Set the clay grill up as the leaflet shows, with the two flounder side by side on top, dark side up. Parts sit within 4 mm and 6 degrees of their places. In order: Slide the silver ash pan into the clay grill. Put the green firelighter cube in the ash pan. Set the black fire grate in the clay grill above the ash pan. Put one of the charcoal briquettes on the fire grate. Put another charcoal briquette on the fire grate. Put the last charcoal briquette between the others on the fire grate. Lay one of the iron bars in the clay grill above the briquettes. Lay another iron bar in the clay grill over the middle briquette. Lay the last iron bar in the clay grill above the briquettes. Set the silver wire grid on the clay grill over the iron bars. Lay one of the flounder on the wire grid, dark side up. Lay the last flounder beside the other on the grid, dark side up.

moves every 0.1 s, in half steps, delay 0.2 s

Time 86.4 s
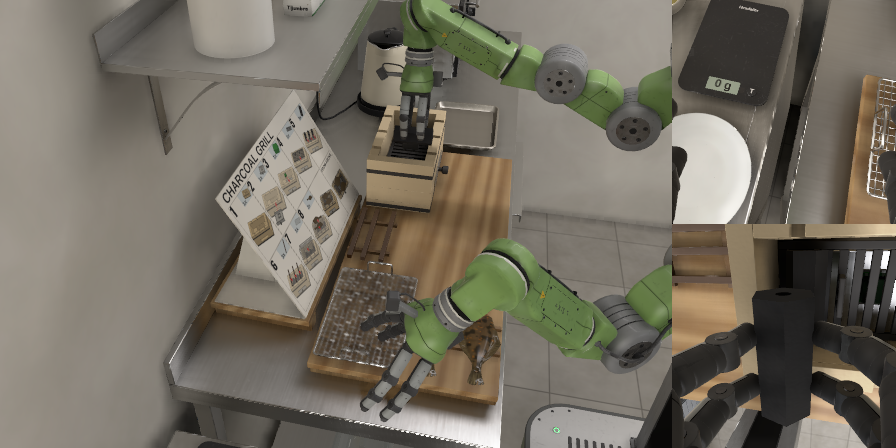C539 R541688562496598480525521595029t519478646i518523646m482523646r482478646e612648546 L509698403436577504506500600126t518574647i518426647m482426647r482574647e606699416

R501506540
R503504518
R504500504
hold
hold
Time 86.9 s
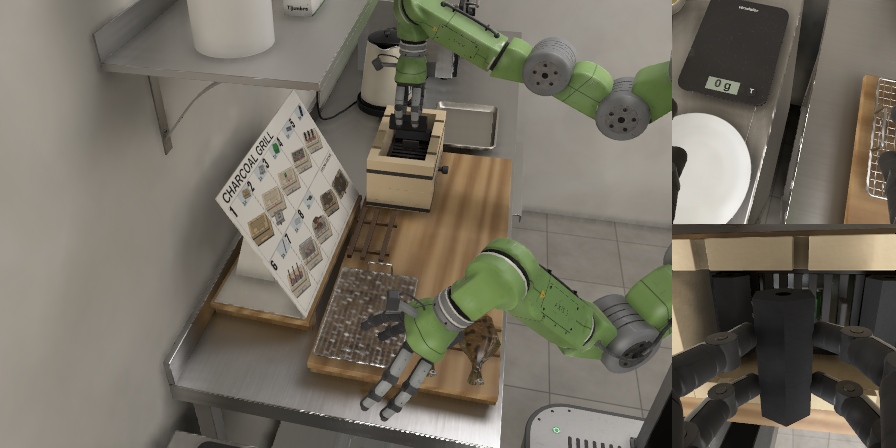C539 R540690577497599485525515596029t519478646i518523646m482523646r482478646e609648552 L509698403436577504506500600126t518574647i518426647m482426647r482574647e606699416

R502514496502502500500
R504532496504502502500
R504550496
R502560498
R502558498e502528498
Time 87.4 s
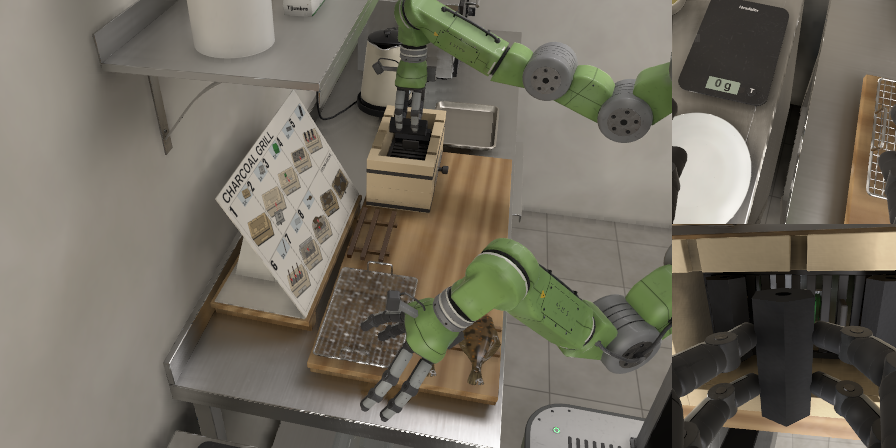C539 R540693577496599487526513596029t519478646i518523646m482523646r482478646e609652551 L509698403436577504506500600126t518574647i518426647m482426647r482574647e606699416

R504550500500500500500
R504536500
R504524498t500510496i500485495m500485495r500514495
R502510498t500504499i500495499m500495499r500505499
Rt500499500i500501500m500501500r500499500
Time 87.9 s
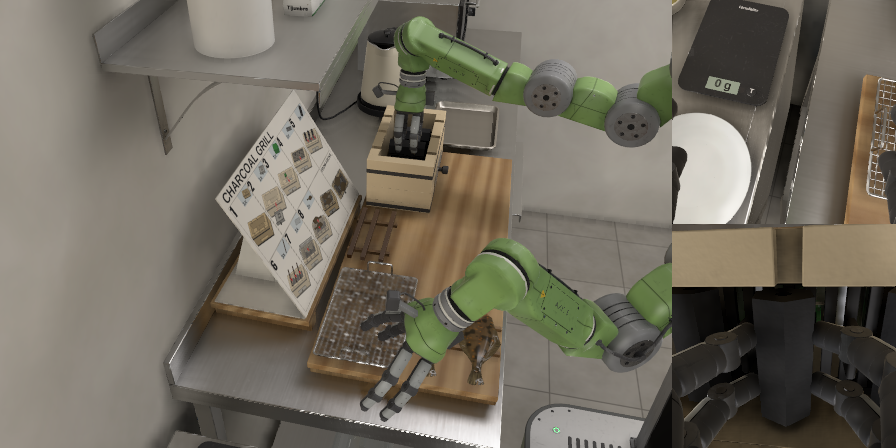C539 R540708577496599487526513596029t519478646i518523646m482523646r482478646e611660551 L509698403436577504506500600126t518574647i518426647m482426647r482574647e607698417

Rt500499500i500501500m500501500r500499500
Rt500498500i500501500m500501500r500498500
Rt500498500i500502500m500502500r500498500
Rt500497500i500503500m500503500r500497500
Rt500496500m500502500r500498500
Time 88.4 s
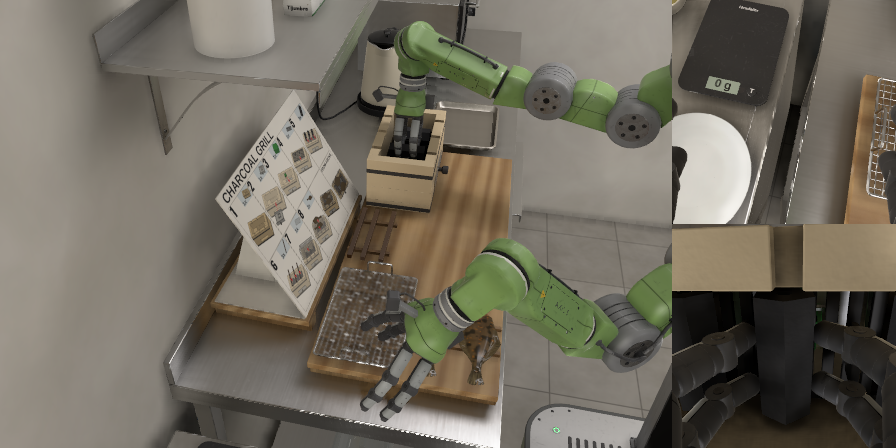C539 R540709577496599487526513596033t519476646i518525647m482525647r482476646e611661550 L509698403436577504506500600126t518574647i518426647m482426647r482574647e607698417

hold
hold
R502498500t500495501i500502500m500502500r500498500
R502496502t500493501r500497500
R504494502m500502500r500497500
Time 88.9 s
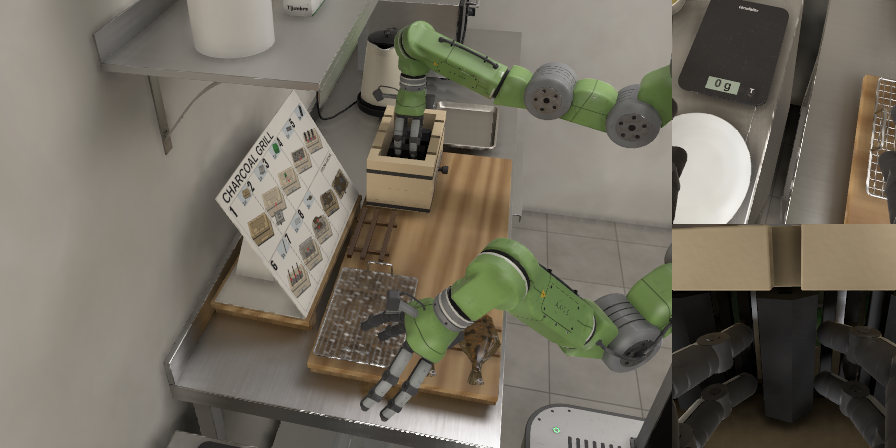C539 R540709577496599487526513596039t519474646i518528647m482528647r482473646e611661550 L509698403436577504506500600126t518574647i518426647m482426647r482574647e607698417

R504492502t500495500
R504488504t500501500
hold
hold
Rt500501500
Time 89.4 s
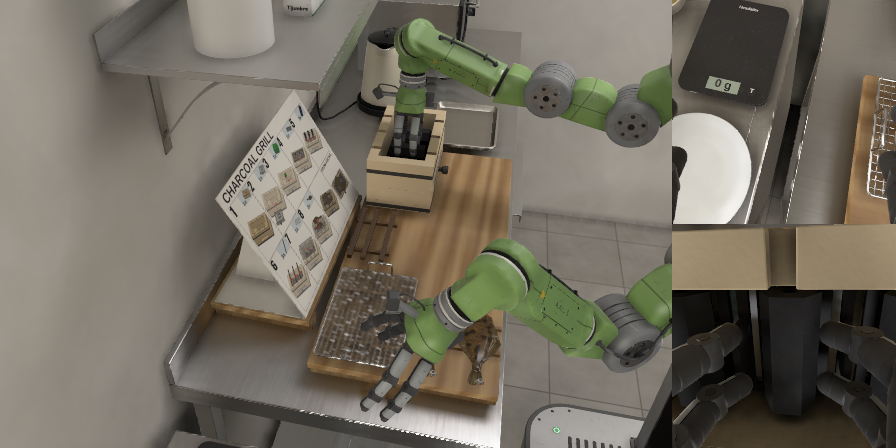C539 R540708577496599487526513596047t518467647i518530647m482530647r482470647e611660551 L509698403436577504506500600126t518574647i518426647m482426647r482574647e607698417

hold
R504496500
R504482500
R504466500
R502442498
R502424496502498500500t500503500i500497500m500497500r500503500
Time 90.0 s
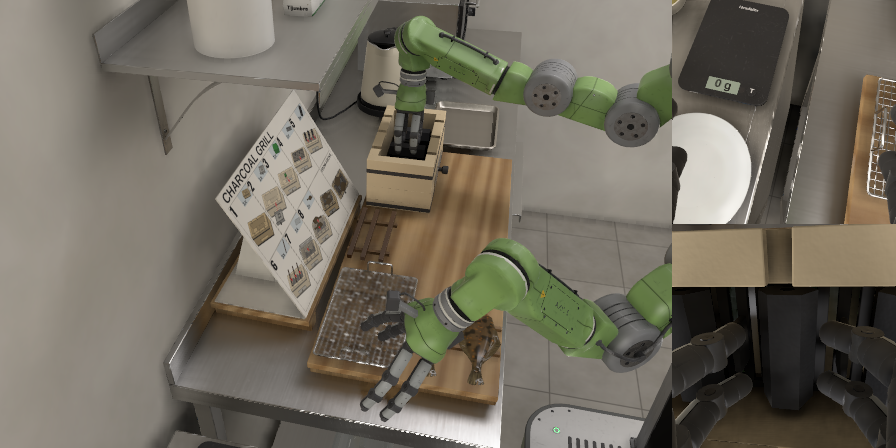C539 R541706578496599487526513596045t518469647i518530647m482530647r482470647e611659551 L509698403436577504506500600126t518574647i518426647m482426647r482574647e607698417

R499424486510490505500t500509500i500491500m500491500r500508500
R496438472517482509500t500513500i500487500m500487500r500512500
R495458464521478514500t500509500i500492500m500492500r500508500
R495474462521476515500t500505498i500493498m500493498r500507498
R495484462521476517500t500503500i500497500m500497500r500502500
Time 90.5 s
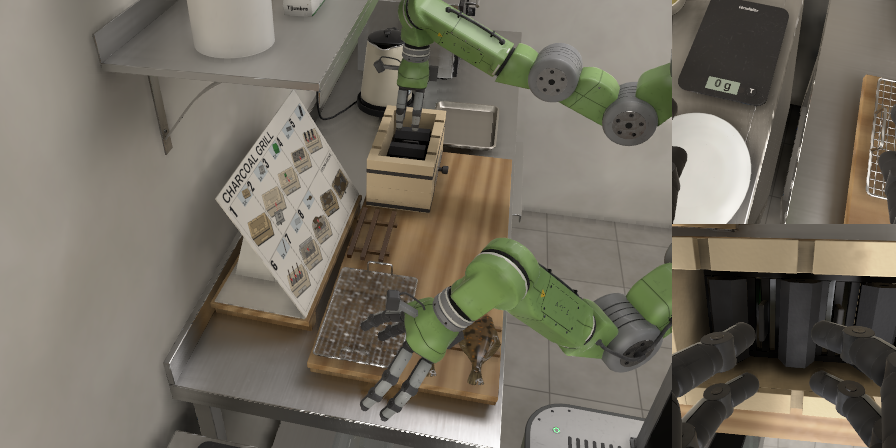C539 R540689575493600494519507598029t518477647i518523647m482523647r482477647e611650548 L509698403436577504506500600126t518574647i518426647m482426647r482574647e607698417

R495486462523478520500t500502499i500497499m500497499r500502499
R495486462521478519500t500507498i500491497m500491497r500508498
R495486462519478519500t500499500i500499500m500500501r500500501
R493488459519476521500t500503499i500494498m500495498r500505498
R493492457514476523500t500498502i500504502m500504502r500498502
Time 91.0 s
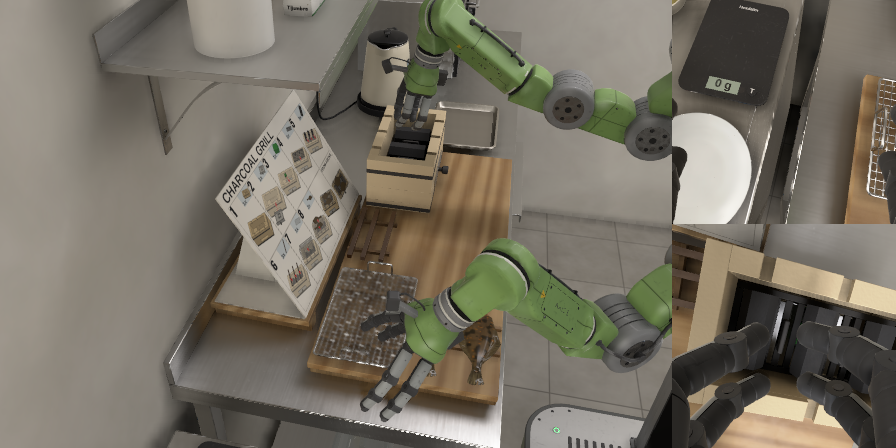C539 R537684565475596511498488599014t518485645i518515645m482514645r482484645e617661538 L509698403436577504506500600126t518574647i518426647m482426647r482574647e607698417

R493498455510474523500t500499501r500499501
R491506455507470521500
R489514455503468516500
R489520455499466512500
R489526455495464510500
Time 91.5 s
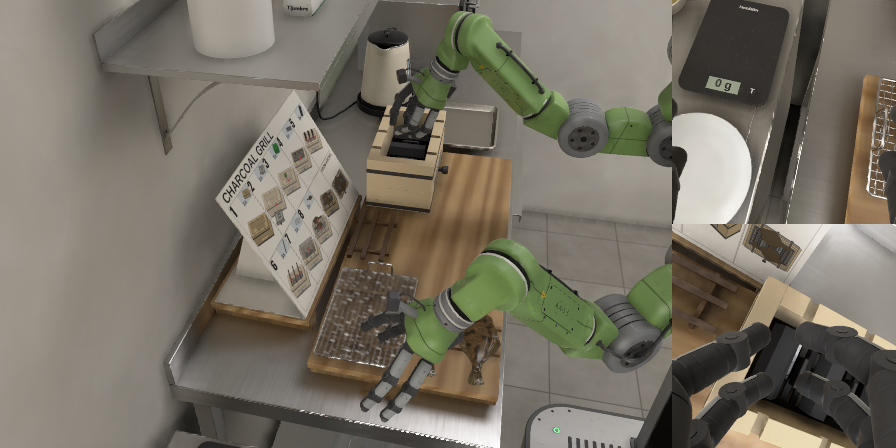C539 R534682553453587514478473594015t518484646i518515646m482516647r482485646e624674531 L509698403436577504506500600126t518574647i518426647m482426647r482574647e607698417

R489532455494464506500
R491534457492464501500
R491536459492464499500
R489540461492464497500
R489542463492464495500
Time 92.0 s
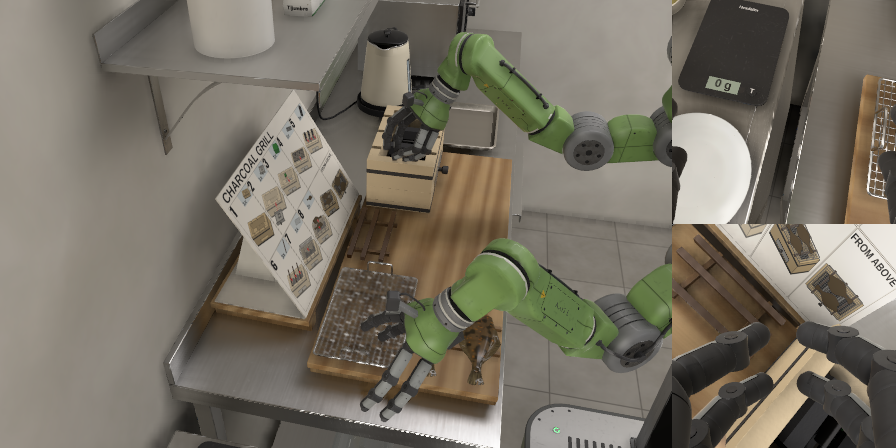C539 R530690540446584494451474583016t518484646i518516647m482516647r482485646e627680530 L509698403436577504506500600126t518574647i518426647m482426647r482574647e607698417

R491542463493464491500
R491544463493464489500
R490544465495466490500
R490544467495466490500
R490544465495466488500
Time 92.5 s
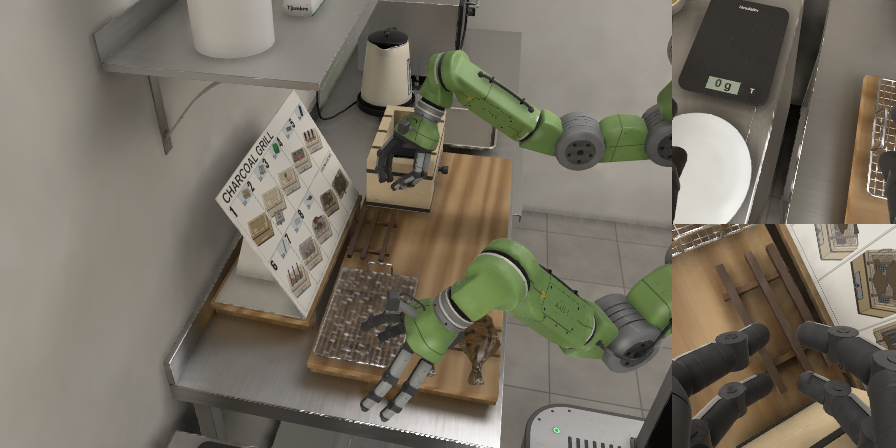C539 R527702529457586471424483563016t518484646i518516647m482516647r482485646e622680532 L509698403436577504506500600126t518574647i518426647m482426647r482574647e607698417

R490544467497468486500
R490542469499470486500
R492538473499472488500
R495526480499480492500
R499516488500488496500
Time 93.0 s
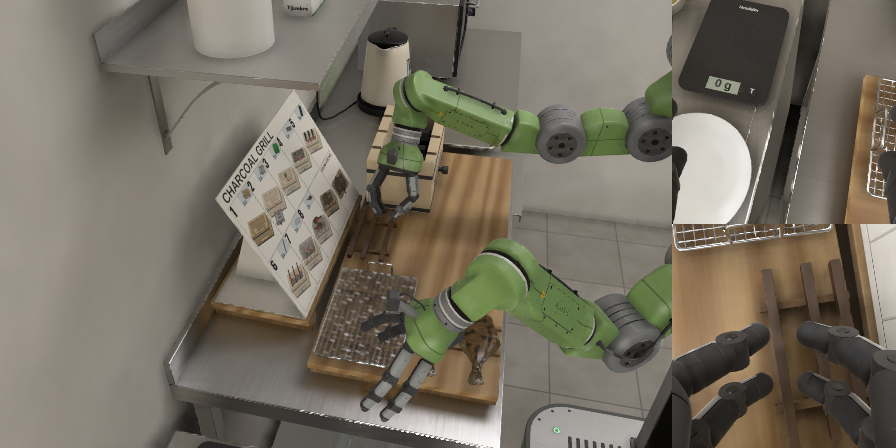C539 R524713520477588459408494540016t518484646i518516647m482516647r482485646e611675532 L509698403436577504506500600126t518574647i518426647m482426647r482574647e607698417

R502508494500494498500
hold
hold
R502498502
R502500502
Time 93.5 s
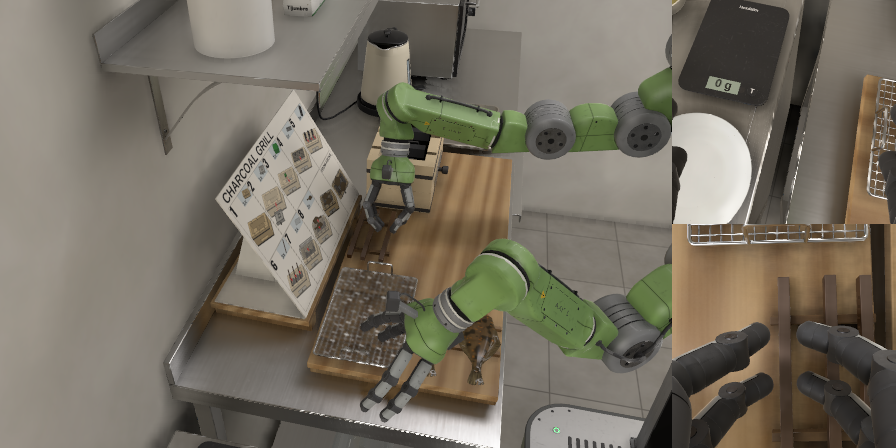C539 R523719516489589456403500526016t518484646i518516647m482516647r482485646e606673531 L509698403436577504506500600126t518574647i518426647m482426647r482574647e607698417

R502510502
R502520502500500502500
R504524504
R504526504
R506522502
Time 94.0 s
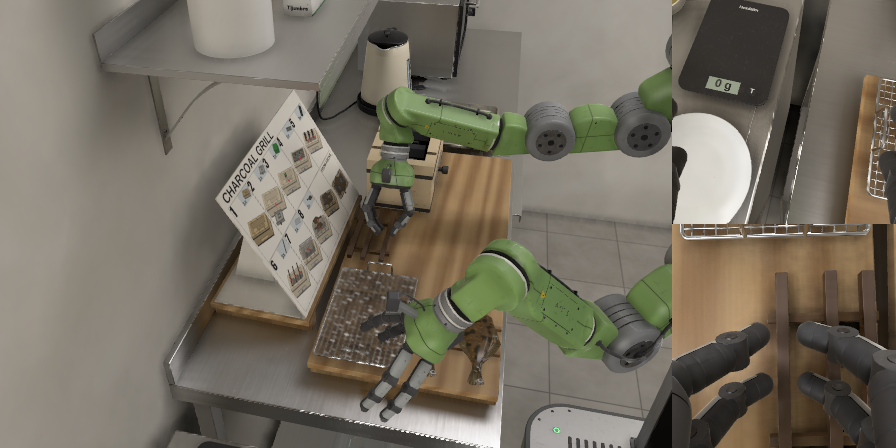C539 R523722516488589456404500526016t518484646i518516647m482516647r482485646e607674531 L509698403436577504506500600126t518574647i518426647m482426647r482574647e607698417

R506516500
R506510498
hold
hold
Rt500502500i500497500m500497500r500502500
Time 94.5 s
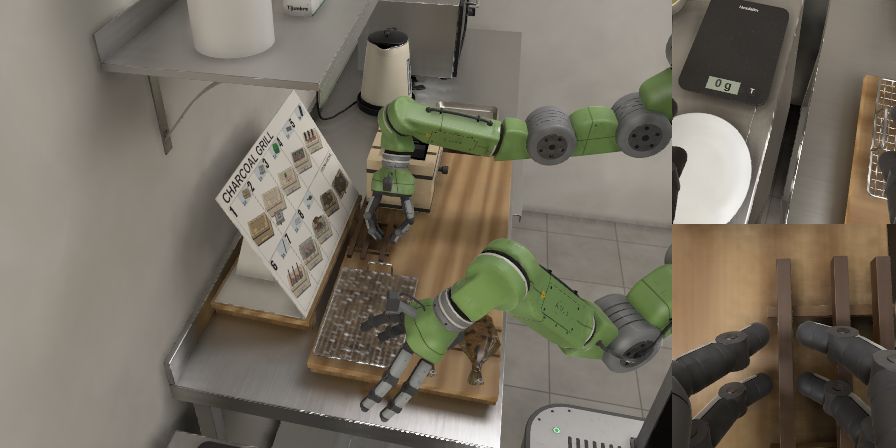C539 R523727516488589456404500526016t518484646i518516647m482516647r482485646e608676531 L509698403436577504506500600126t518574647i518426647m482426647r482574647e607698417

Rt500505500i500495500m500494500r500504500
Ri500495500r500504500
Rt500505500i500495500m500494500r500505500
Rt500505500i500495500m500500499r500505500
Rt500505500i500495500m500501499r500499500
Rt500505500i500494500r500499500
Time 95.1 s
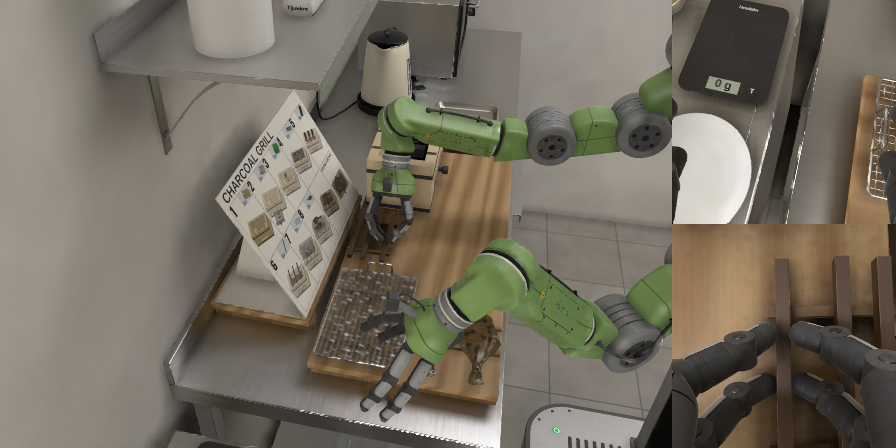C539 R523727516488589456404500526006t518489646i518511647m482512647r482488647e608677531 L509698403436577504506500600126t518574647i518426647m482426647r482574647e607698417

Rt500509495i500485492m500481492r500517492
Rt500524484i500465474m500460475r500538475
Rt500519487i500471480m500467481r500532481
Rt500511493i500482489m500478489r500523489
Rt500503497i500492495m500487495r500513494
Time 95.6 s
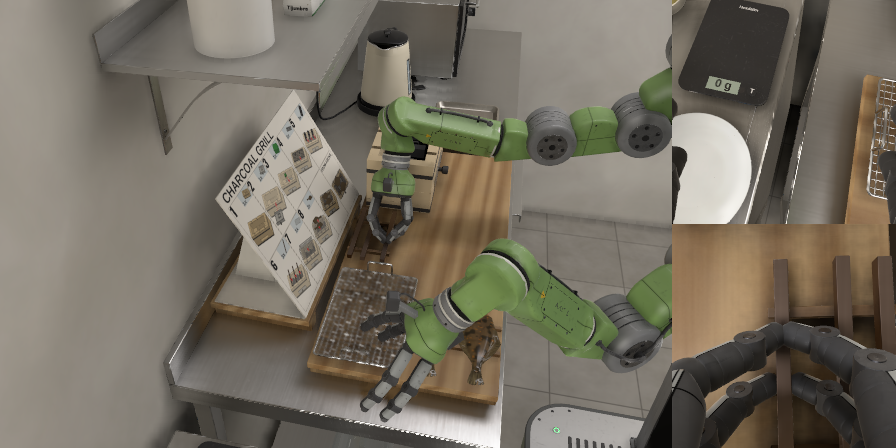C539 R523727516488589456404500526000t519495645i518505646m482510646r482490646e608677531 L509698403436577504506500600126t518574647i518426647m482426647r482574647e607698417

Rt500498500i500501499m500495499r500506498
R504496502t500498500i500501500r500506498e496506502 Le498498500
hold
Rt500507496i500489494m500483492r500517492
Rt500525484i500467475m500461473r500540473
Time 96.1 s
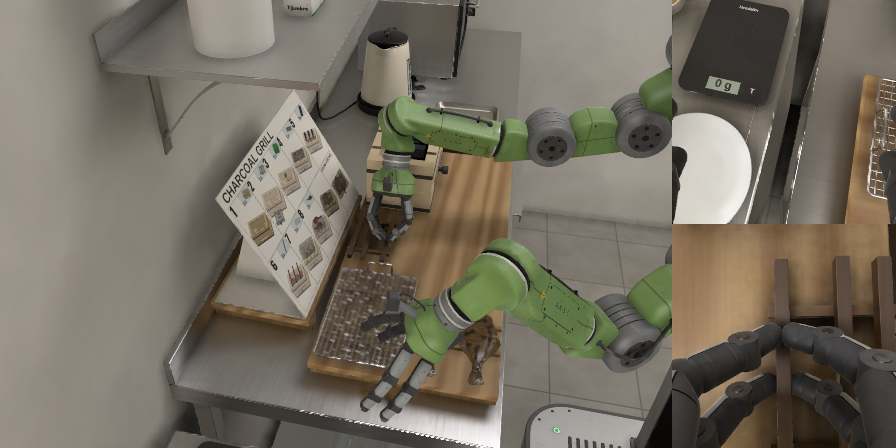C539 R524727516488589456404500526000t518492645i518507645m482511647r482489647e608677531 L509698403436577504506500600126t518574647i518426647m482426647r482574647e607698417

Rt500530479i500461467m500454463r500547463
Rt500522485i500469477m500461472r500540472
Rt500515490i500477485m500468480r500532480
Rt500508495i500485492m500476488r500524488
Rt500502499i500495498m500485494r500515494
Rt500495501i500505502m500495498r500505498
Rt500496501
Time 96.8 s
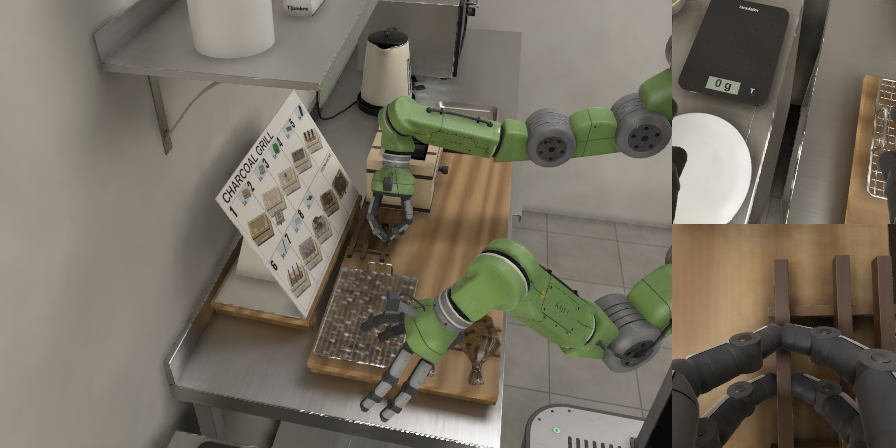C539 R524727516488589456404500526000t518494643i518504643m482510646r482490646e608678531 L509698403436577504506500600126t518574647i518426647m482426647r482574647e607698417

hold
Rt500511495i500485492m500478489r500522489
Rt500528482i500463471m500457468r500543468
Rt500536471i500455454m500447448r500553448
Rt500529478i500462465m500452458r500549458
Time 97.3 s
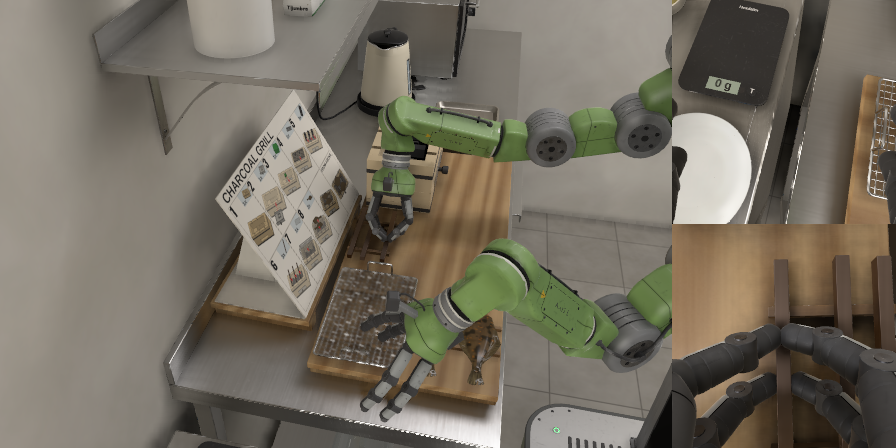C539 R524727516488589456404500526000t518493643i518504643m482510646r482490646e608678531 L509698403436577504506500600126t518574647i518426647m482426647r482574647e607698417

Rt500522484i500468475m500457468r500543468
Rt500516489i500475482m500464476r500537476
Rt500510493i500483489m500471483r500529483
Rt500504497i500492495m500480490r500521490
Rt500497501i500502501m500489496r500511496
Rt500493502i500508504m500495498r500505498
Rt500494502
Rt500509496i500488494m500478489r500522489
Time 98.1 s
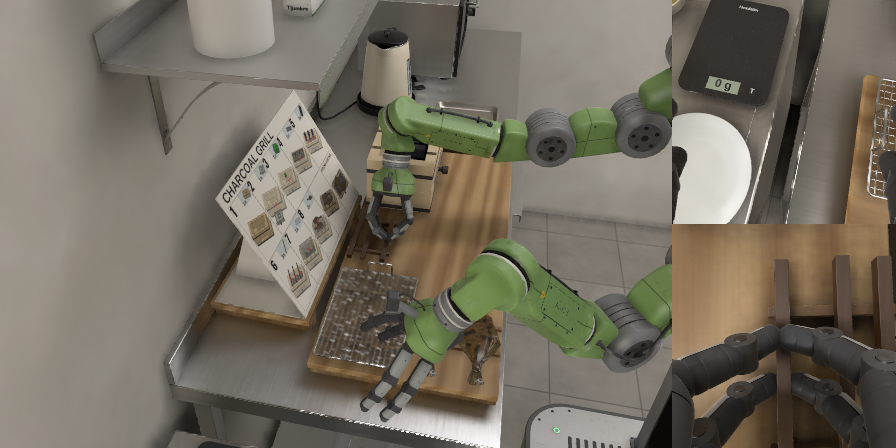C539 R524727516488589456404500526000t519491642i518505643m482510647r482489647e608678531 L509698403436577504506500600126t518574647i518426647m482426647r482574647e607698417

Rt500528483i500463471m500457468r500543468
Rt500539470i500452449m500446444r500554444
Rt500531475i500459459m500448450r500552450
Rt500525481i500465469m500453460r500547460
Rt500519487i500471478m500459470r500541470
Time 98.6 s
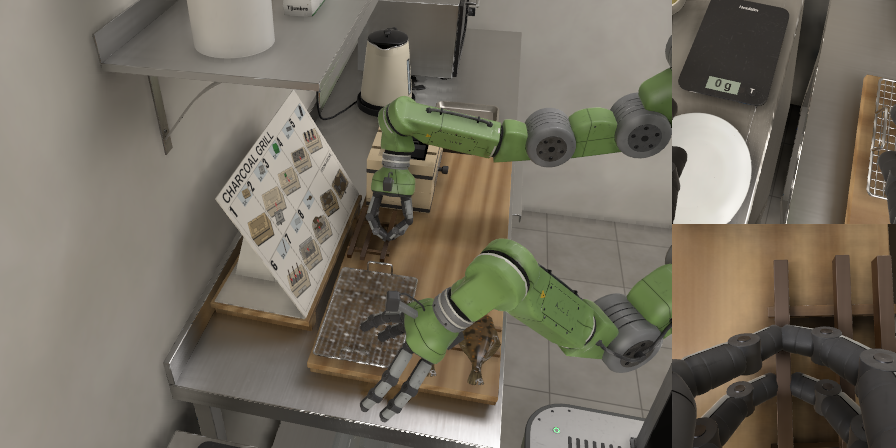C539 R524727516488589456404500526000t519495641i518504641m482509646r482490646e608678531 L509698403436577504506500600126t518574647i518426647m482426647r482574647e607698417

Rt500513492i500478485m500465478r500535478
Rt500507496i500485492m500473485r500527486
Rt500501499i500494497m500481491r500519491
R502486502t500495502i500503502m500491496r500509496
R502472502t500493503i500507504m500495498r500506498
R502454500r500506498
R504440500t500510496i500488494m500478489r500522489
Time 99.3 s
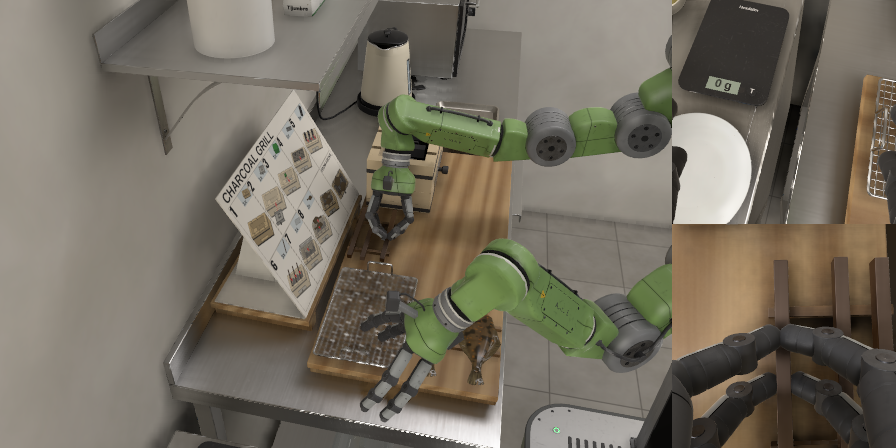C539 R523725516488589456404500526000t519491642i518506643m482510647r482489647e608677531 L509698403436577504506500600126t518574647i518426647m482426647r482574647e607698417

R504430500t500529483i500463472m500457469r500543469
R504428502t500539469i500453449m500446444r500554444
R504428502t500531475i500459459m500448450r500552450
R502428502t500525481i500464469m500453460r500547460
R505430510500506500500t500519487i500470477m500458469r500542470
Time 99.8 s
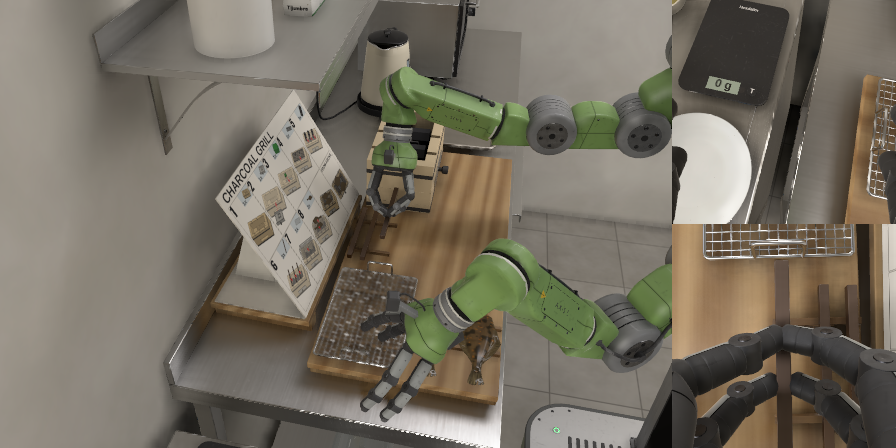C539 R523709516487589456404499527000t519495641i518504641m482509646r482490646e607670532 L509698403436577504506500600126t518574647i518426647m482426647r482574647e607698417

R508434523500512500500t500513491i500477484m500465477r500535477
R513442539500520500500t500507495i500485491m500473484r500527485
R518450553498530500500t500501499i500495497m500481491r500519491e519488519
R522462562498534500500t500496502i500504503m500491497r500509497e521498521
R520470564500534500500t500494503i500508504m500495498r500505498e521500521
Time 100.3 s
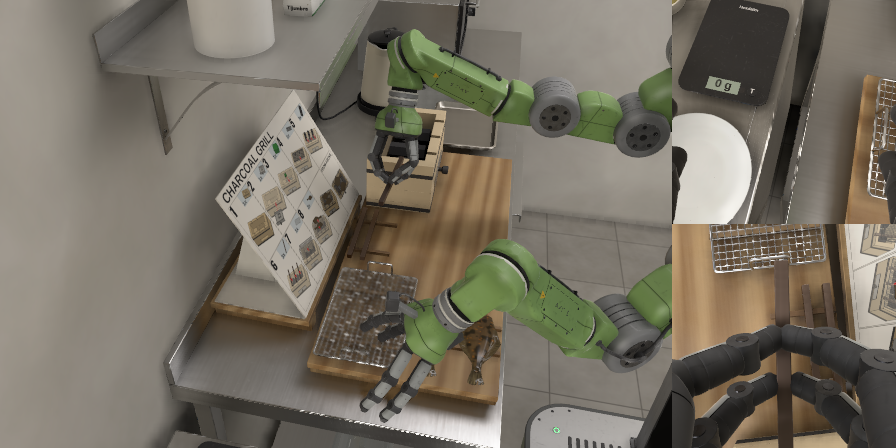C539 R525692522482589458407499538000t519493641i518504642m482510646r482490646e607661533 L509698403436577504506500600126t518574647i518426647m482426647r482574647e607698417

R520478564500536498500e521502519
R520486564500536498500t500509496i500487493m500478488r500522489
R520492564500536500500t500528483i500462472m500457468r500543469
R518496563500536500500t499538469i500452449m500446444r500554444e513504509 Le492506499
R520500564500536500500t499531475i500459459m500448450r500552450
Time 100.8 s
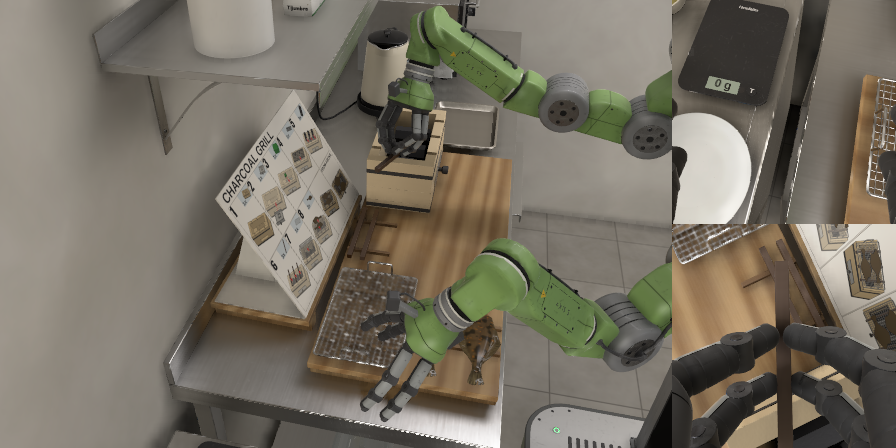C539 R529686540470589466425500566000t519493642i518504642m482510646r482490646e614662539 L509698403436577504506500600126t518574647i518426647m482426647r482574647e607698417

R520502564500536500500t500525482i500464469m500453461r500547461
R520502564502536500500t501519487i500470477m500458469r500541469
R520504562502536500500t500513492i500477485m500465478r500535478
R520504562500536500500t500507496i500485492m500473485r500527485
R518506561500536500500t500501499i500494497m500481491r500519491
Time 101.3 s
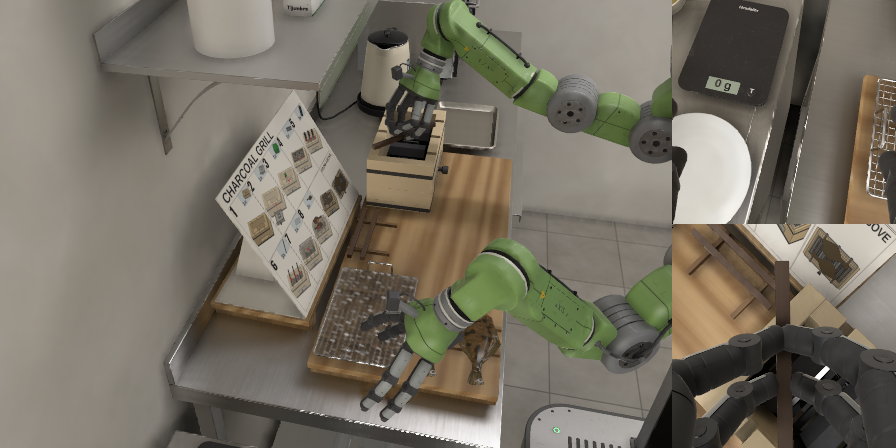C539 R533686558460589478452500588000t519495640i518504642m482509646r482490646e621665542 L509698403436577504506500600126t518574647i518426647m482426647r482574647e606699416

R518506563502536500500t500495502i500504502m500491496r500509496
R518508561502536500500t500494503i500508504m500495498r500505498
R518508561500536500500m500494498
R520510562500536500500t500510496i500487493m500478489r500522489
R520508562500536500500t500528483i500462472m500457469r500543469
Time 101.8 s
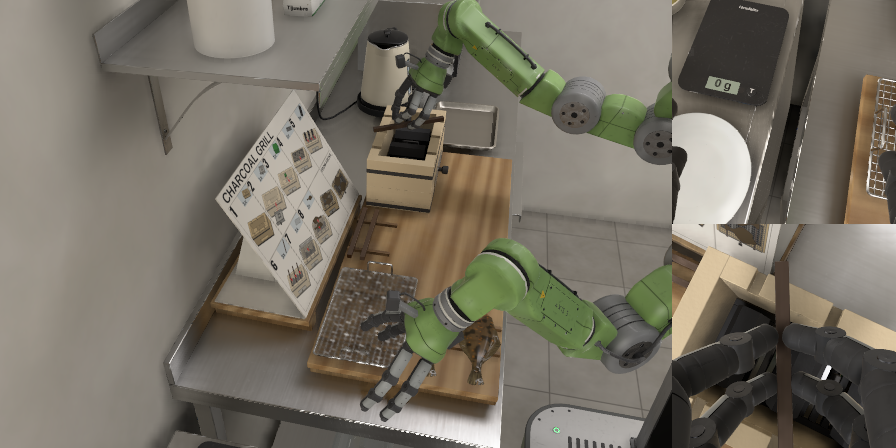C539 R537689575455589493484500599005t519488643i518509645m482511647r482489647e625667545 L509698403436577504506500600126t518574647i518426647m482426647r482574647e606699416

R518508561502536500500t500538469i500452449m500446444r500554444
R516508557502534500500t500531475i500459459m500448450r500552450
R514506551500530500500t500525481i500464469m500453460r500547460
R513504541500524500500t500519487i500470477m500458469r500541470
R510502529502516500500t499513492i500477485m500465478r500535478
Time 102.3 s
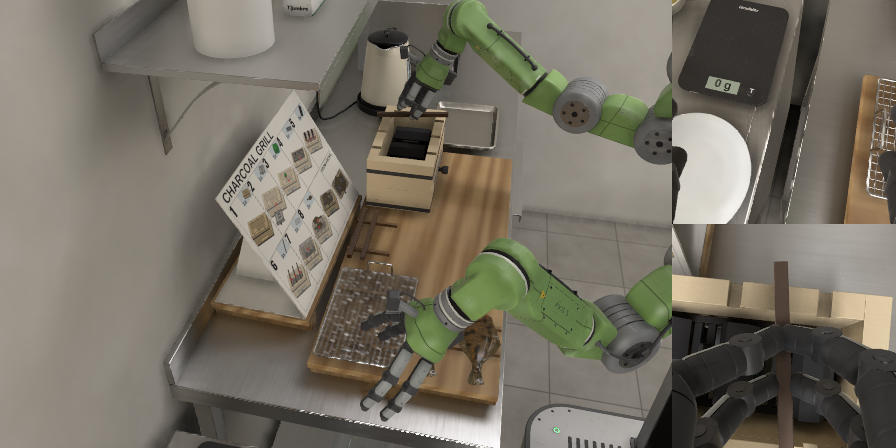C539 R541691590455589506514500599000t519495640i518504642m482509646r482491646e628669548 L509698403436577504506500600126t518574647i518426647m482426647r482574647e606699416

R507500515502510500500t499507495i500485491m500473484r500527485
Rt500501499i500494497m500481491r500519491
R502498498500500500500t500496502i500504502m500491496r500509496
R502498498t500494503i500508504m500494498r500505498
Rm500494498
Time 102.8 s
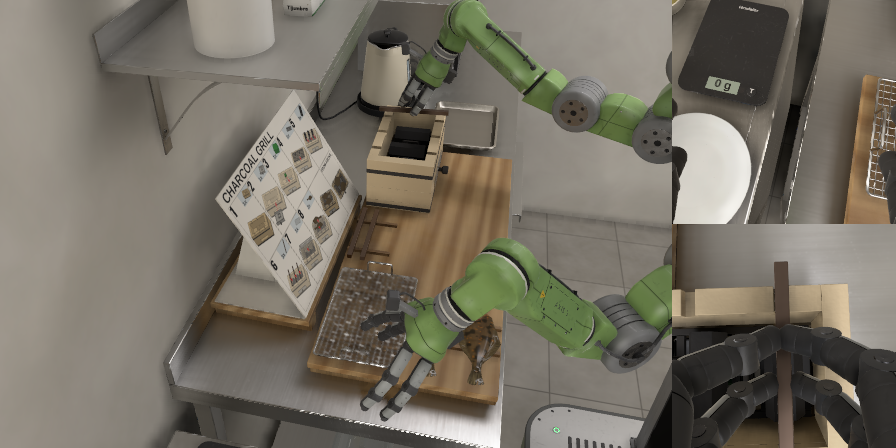C539 R542692598456589513527500596000t518492641i518504642m482510647r482490646e628669550 L509698403436577504506500600126t518574647i518426647m482426647r482574647e606699416

Rt500511495i500485492m500476487r500525487
Rt500529481i500461469m500455465r500545466
Rt500538469i500453449m500446443r500554444
Rt500532474i500458457m500447447r500552448
Rt500526481i500463467m500451458r500548458
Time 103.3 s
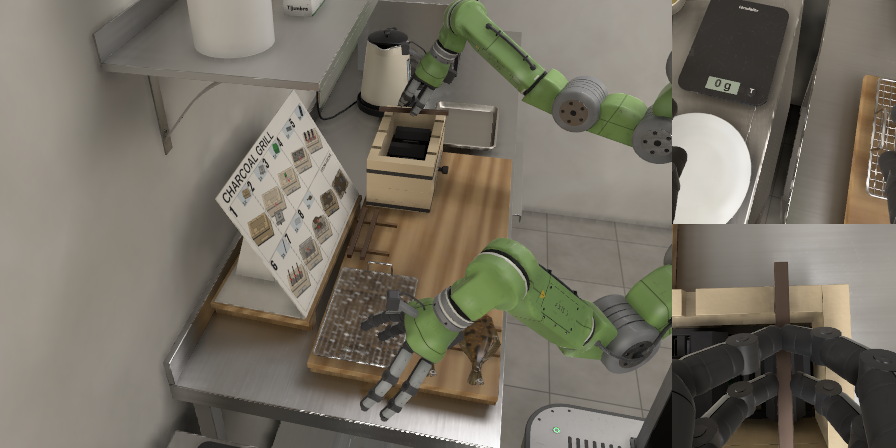C539 R542692597456589513527500596000t518494641i518504641m482509646r482490646e628669550 L509698403436577504506500600126t518574647i518426647m482426647r482574647e606699416

Rt500520486i500469475m500457467r500543467
R502500498t500515490i500476483m500463475r500537475
R504504496t500509495i500483490m500470483r500530483
R504508496t500502498i500492496m500478489r500521489
R502508498t500497501i500501501m500488495r500512495
R502510498t500493503i500507504m500495498r500505498
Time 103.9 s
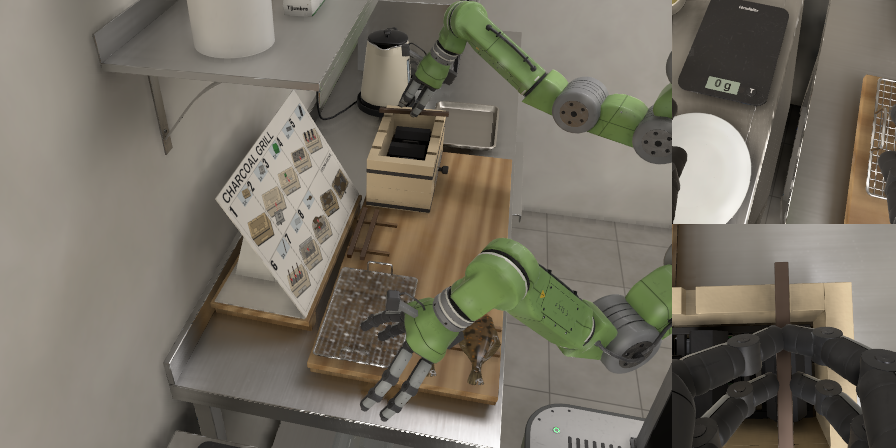C539 R543693597456589512527500596000t518494641i518504642m482510646r482490646e628669549 L509698403436577504506500600126t518574647i518426647m482426647r482574647e606699416

R502512498i500507504
R502510500t500505498i500493497m500483492r500517492
R504504504t500525486i500467476m500460473r500539473
R506502504t500537472i500453453m500447449r500553450
R504502500t500532475i500458457m500448448r500552449
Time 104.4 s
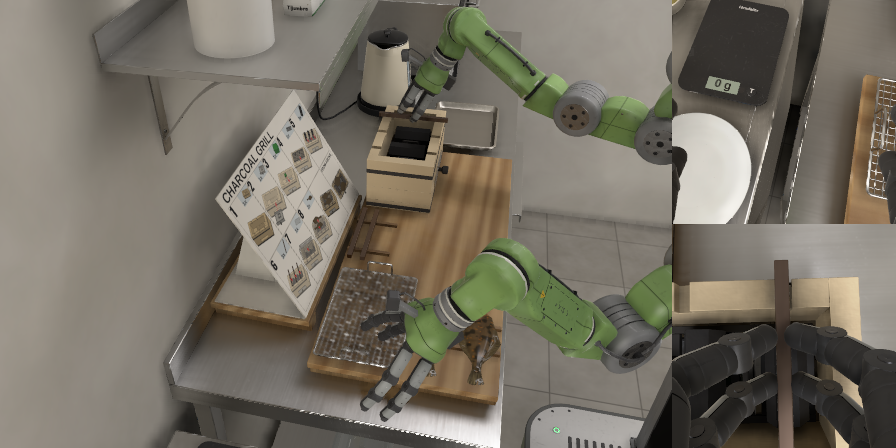C539 R542696597456589513527500596000t518492642i518505643m482510646r482490646e628671549 L509698403436577504506500600126t518574647i518426647m482426647r482574647e606699416

R502502498t500526481i500463467m500452458r500548459
R502504498t500520486i500469475m500457467r500543468
R502504498t500516488i500473479m500461471r500540472
Rt500503497i500489494m500476487r500524487
Rt500487504i500511504m500498498r500503498
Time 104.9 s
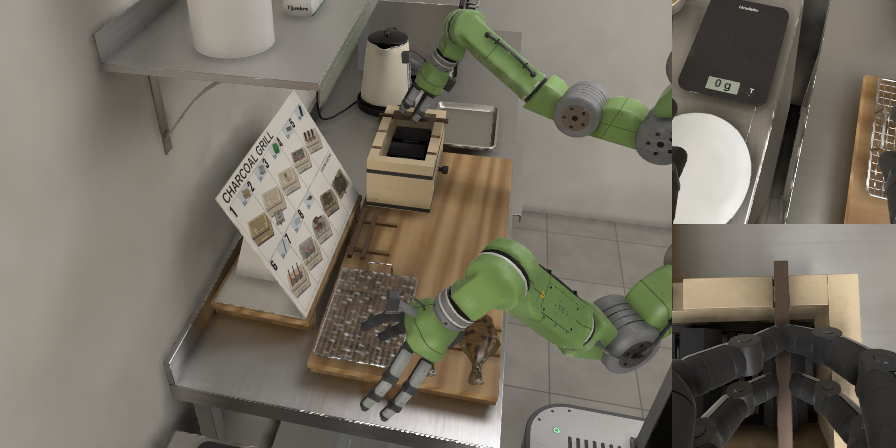C539 R543698597456589512527500596000t518495640i518504642m482509646r482490646e629672549 L509698403436577504506500600126t518574647i518426647m482426647r482574647e606699416

Rt500483505i500519506m500506500r500495500
Rm500506500r500494500
Rt500494502i500510503m500506501r500495501
Rt500500501i500502501m500503501
Rt500503501i500498500m500501500r500500501
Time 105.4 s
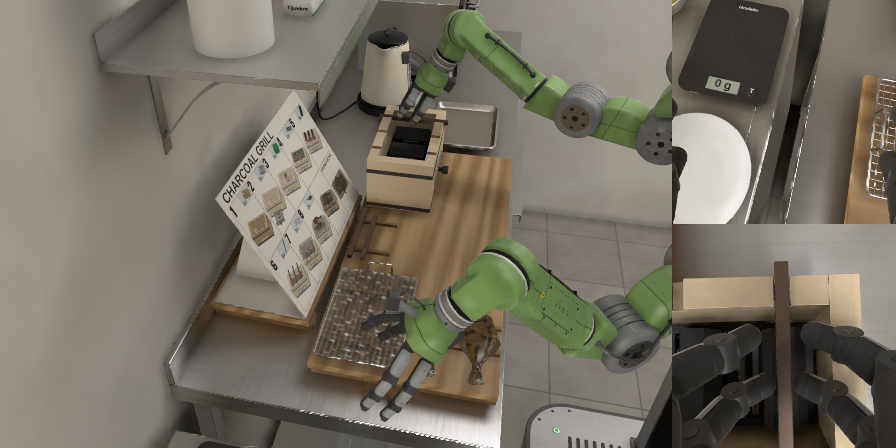C539 R543698597456589513527500596026t518478645i518520647m482515646r482485646e629672549 L509698403436577504506500600126t518574647i518426647m482426647r482574647e606699416

R502500500t500503501m500499500r500501500
R502502498t500503501i500497500
hold
Rt500502500i500498499
Ri500498499
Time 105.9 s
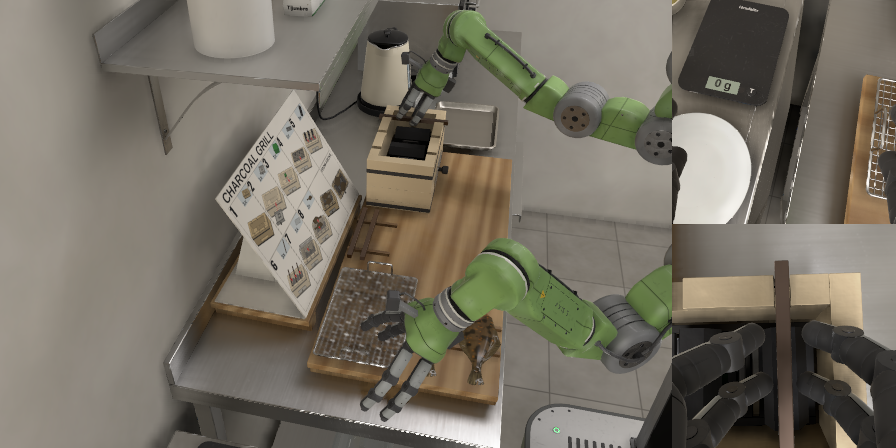C539 R543698597456589512527500596022t518481646i518519648m482516647r482484647e629672549 L509698403436577504506500600126t518574647i518426647m482426647r482574647e606699416

R502498500
R502496500t500501500
R502482500
R500466496i500499500
R495458482504492498500t500501500
R490458465510484497500
R482468445514478497500
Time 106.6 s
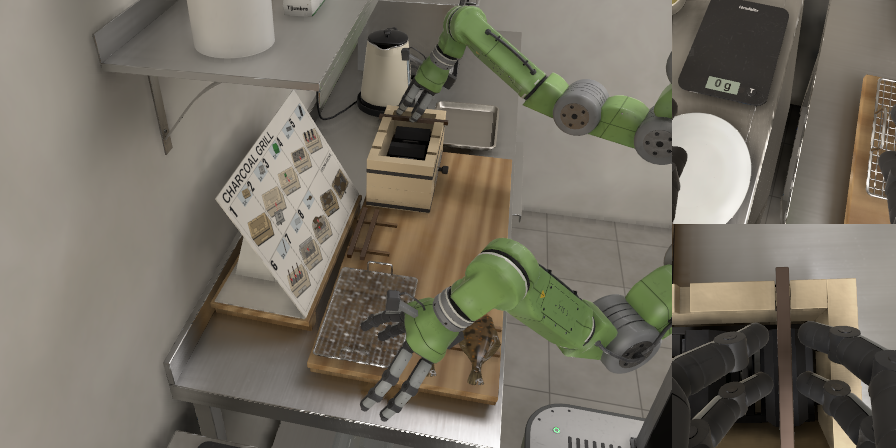C539 R542695597456589512527500596017t518483646i518517647m482516647r482484647e628670549 L509698403436577504506500600126t518574647i518426647m482426647r482574647e606699416

R477484432518472495500
R475492426520470495500
R477494426520468499500
R477494428520468501500
R477492428520468501500
